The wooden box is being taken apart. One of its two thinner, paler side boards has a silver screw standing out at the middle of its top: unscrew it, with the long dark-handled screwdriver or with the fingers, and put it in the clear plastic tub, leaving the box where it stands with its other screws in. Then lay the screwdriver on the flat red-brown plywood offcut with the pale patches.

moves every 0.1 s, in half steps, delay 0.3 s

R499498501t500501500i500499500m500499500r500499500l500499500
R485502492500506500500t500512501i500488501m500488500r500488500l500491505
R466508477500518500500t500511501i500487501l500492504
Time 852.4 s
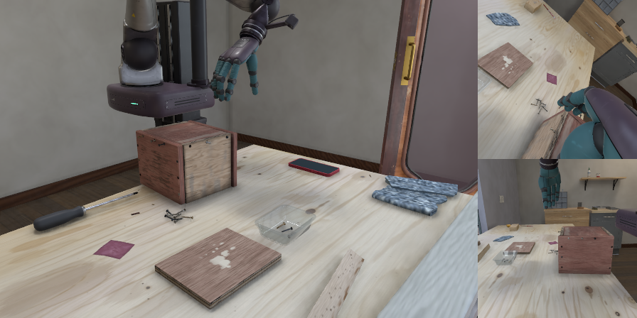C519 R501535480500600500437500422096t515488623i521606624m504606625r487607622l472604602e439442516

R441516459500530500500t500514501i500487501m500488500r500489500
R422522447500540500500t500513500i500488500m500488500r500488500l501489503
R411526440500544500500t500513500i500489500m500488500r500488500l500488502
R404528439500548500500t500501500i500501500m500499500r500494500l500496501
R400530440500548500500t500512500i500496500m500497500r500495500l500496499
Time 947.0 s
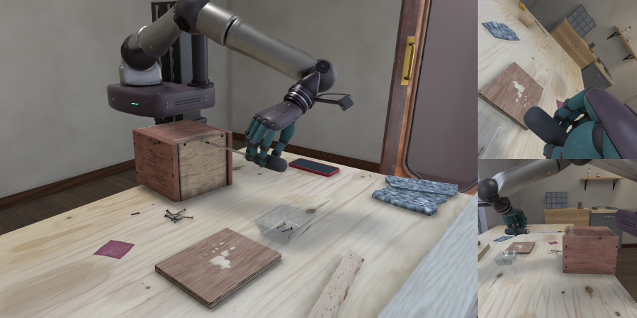C519 R515565439473596495434477428022t514527624i520564626m503565625r487562621l472561609e471488496

R492498497534500463500
R492500497534500463500i499480492m501490495r500497499
R492498497534498463500
R492500497534498463500
R492500497534500463500
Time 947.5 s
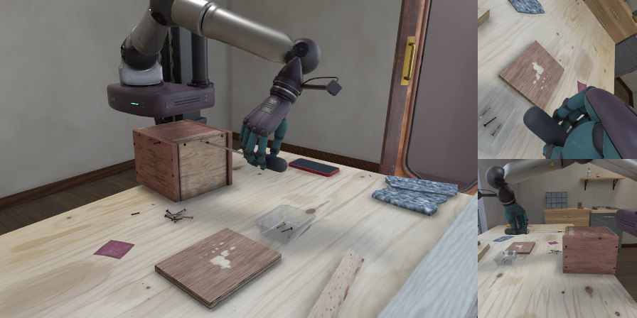C519 R515565439498598519433513427022t515527624i522564626m503565625r487562622l472561609e458483489

R493502495534500463500
R494500497534500463500
R493502498534500463500
R493502498534500463500
R493502498534500463500
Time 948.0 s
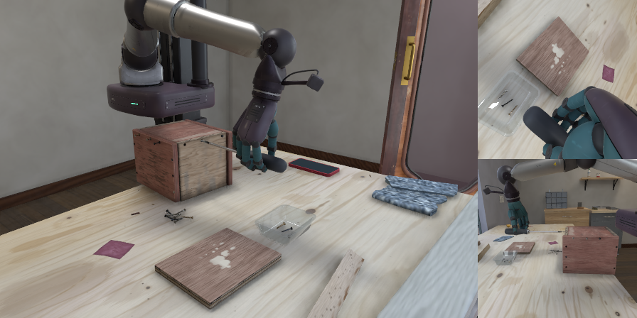C519 R514565439522588543440547435022t515527624i523564626m503565624r487561621l472561609e444485482

R494504500534500463500
R494504500534500463500
R494504500533500465500
R494504500533500465500
R496504501533500465500
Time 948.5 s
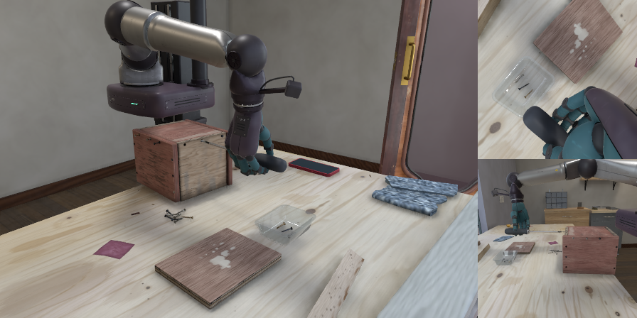C519 R514565439544563564458577452022t515527624i523564625m503565624r487561621l472561609e433496476

R496506501534500463500
R496506501534500463500
R496506501531500466500
R497504503522500477500
R498500504512500486500
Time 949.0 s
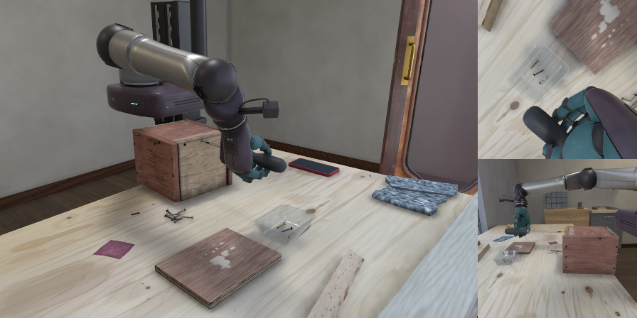C519 R514566438556533576480595474022t515527624i523564625m503565624r487561621l472561609e429510474

hold
hold
hold
R501498504
R503498506497498503500
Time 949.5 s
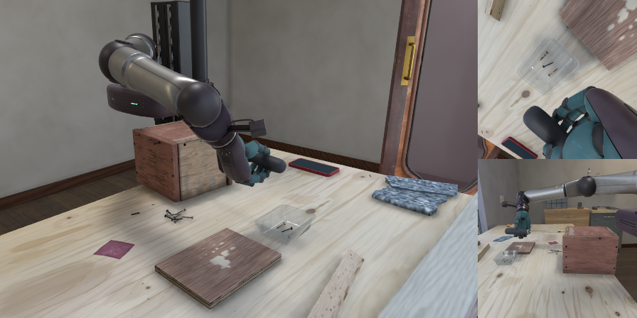C519 R514565438559519578491598484022t515527624i523564625m503565624r487561621l472561609e429516474

R503496506488498511500
R503494506478498523500
R501490504469500531500
R501490504466500534500e507430507
R504490504464500535500
R504490504466500534500
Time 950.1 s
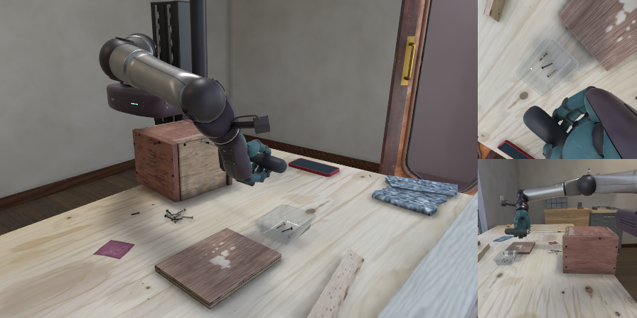C519 R514566439557525578486597479022t515527624i523564625m503565624r487561621l472561609e430513474

R504490507466500534500
R503490506466500534500i498479492m501489496
R504492507464500535500
R504492507464500535500
R504492507464500535500
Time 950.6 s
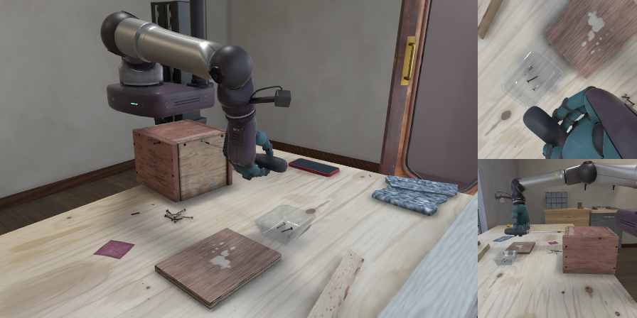C519 R515565438547557567463582456022t515527624i523564625m503565624r487561621l472561609e432499476

R504492507466500534500
R505494509466500534500
R505494509466500534500
R505494509466500534500
R505494509466500534500
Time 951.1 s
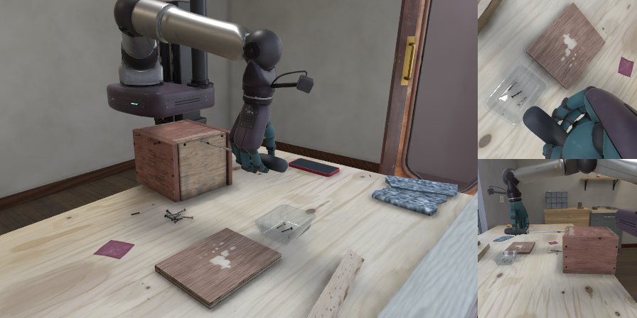C519 R515565439529582550445557439022t515527624i523564626m503565625r487561621l472561609e440488480

R505496509466498534500
R505496509466498537500
R505498509466500537500
R505498509464500535500
R504498510466500534500
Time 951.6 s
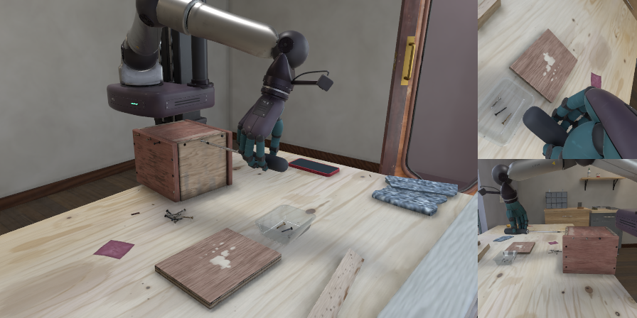C519 R515565439507596527435525429022t515527624i523564626m503565625r487561621l472561609e452483486

R502498509466500534500
R504498507466500534500i497478491m501489495r501496499
R504500507466500534500
R505502509467498535500
R504502510467498535500
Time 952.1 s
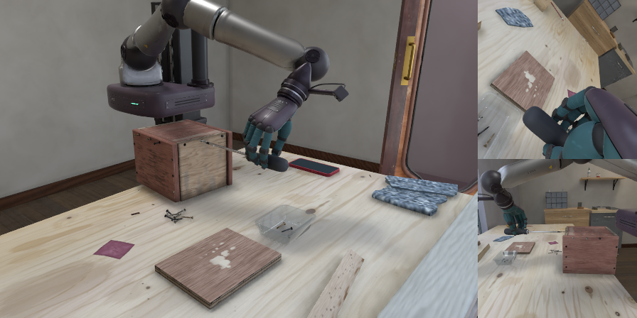C519 R515565439481598503433489427022t515527624i523564626m503565625r487561621l472561609e465485493

R502502509466500537500
R501502507467500532500
R501502507476500524500
hold
hold
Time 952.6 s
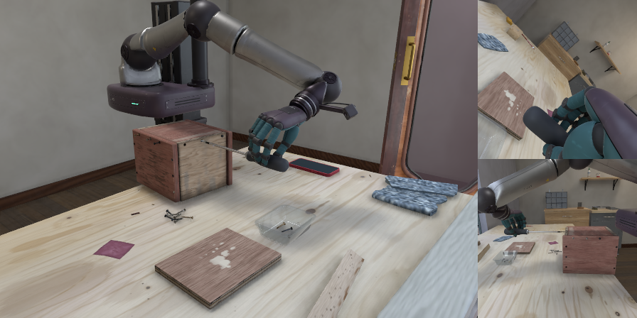C519 R515565440455586477441452435022t515527624i523564625m504565625r487561621l472561609e480496502

R497498500
hold
R497498500501500499500
R496496498511498488500
R493494498522498477500
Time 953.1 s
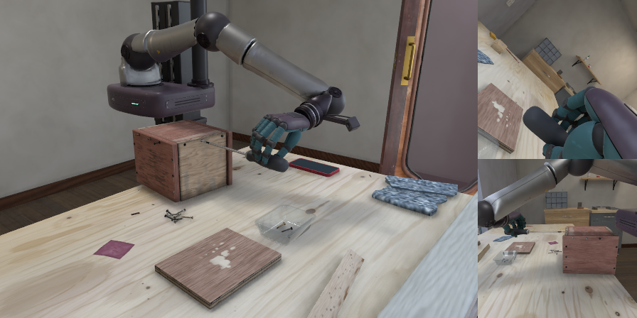C519 R515565440448580471446442439022t515527624i523564625m504565625r487561621l472561609e482498504

R490492495530500467500e456448472
R492494497533500465500
R493496495533500465500
R494496497536498465500
R493496495536500465500
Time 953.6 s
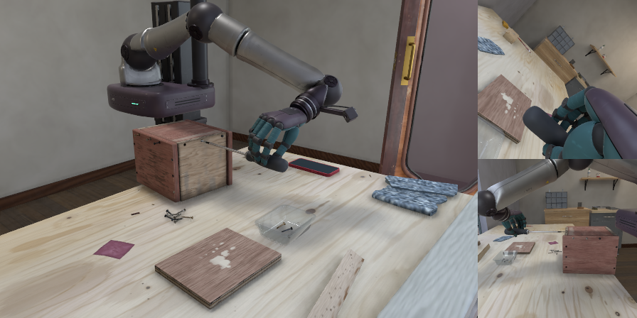C519 R515565439459589481439458433022t516527624i523564625m504565624r487561621l472561609e478493500

R493494495536500465500
R492496497533500465500
R492496497533500465500
R492498497533500465500
R493498495533500465500
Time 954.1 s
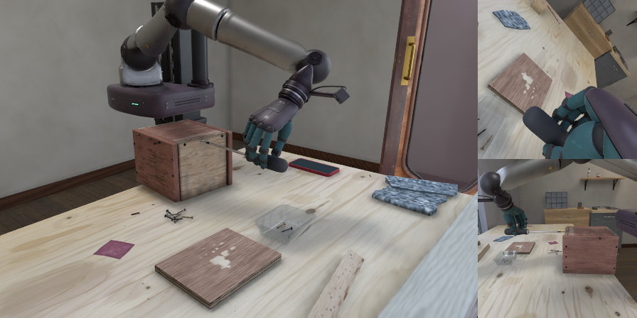C519 R515565439486599508432496426022t515527624i523564625m504565625r487561621l472561609e463484492

R493498495533498465500
R493500495533498465500
R492500497534500463500
R492502497534500463500
R492502497533500465500
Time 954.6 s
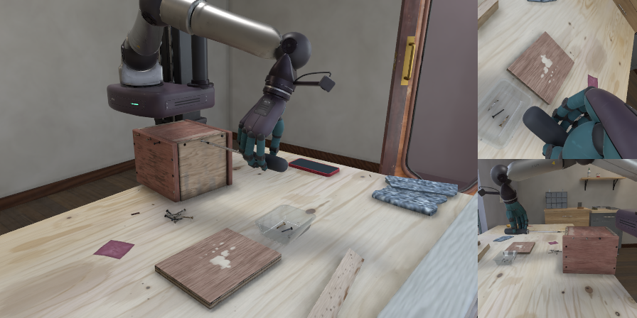C519 R515565439508595529435527429022t515527624i523564625m504565624r487561621l472561609e452483486

R492502497533500465500
R493502498534500466500i497477490m501489495
R493502498534500466500
R494504500533500465500
R494504500533500465500
